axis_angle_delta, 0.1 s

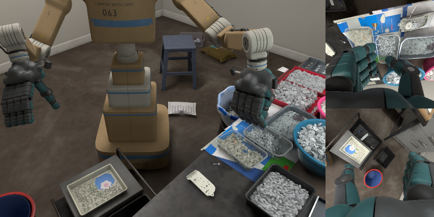R 643 -251 873, 43 22 -88, 89 -26 37, 156, tips 0 -96 181, 43 93 184, 14 93 184, -14 93 184, -43 93 184. L 670 534 862, 21 16 -96, -56 83 1, 26, tips 0 31 181, 43 -21 184, 14 -21 184, -14 -21 184, -43 -21 184. Camera 1357 188 1457, -78 1 -63, 1 100 0

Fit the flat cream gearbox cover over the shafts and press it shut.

right position: 0.0 0.0 0.0; rotation: 0.92 0.20 0.35 0.1; thumb: 0.0 0.0 0.0; index: 0.0 0.0 0.0; middle: 0.0 0.0 0.0; ring: 0.0 0.0 0.0; little: 0.0 0.0 0.0
left position: 3.7 -2.2 1.3; rotation: 0.65 -0.75 0.12 4.1; gripper: 1.9; thumb: 0.0 -0.6 -0.1; index: 0.0 0.2 -0.1; middle: 0.0 0.2 -0.1; ring: 0.0 0.2 -0.1; little: 0.0 0.2 -0.1
